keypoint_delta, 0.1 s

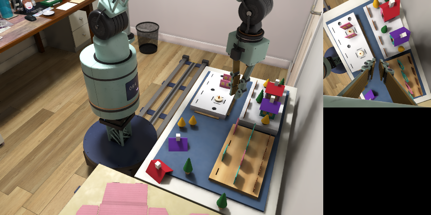R 296 676 873, 0 100 2, 55 2 -83, 16. Camera 1629, 0 66 75, 100 0 0

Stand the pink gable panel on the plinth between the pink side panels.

R499506449495500486504500506
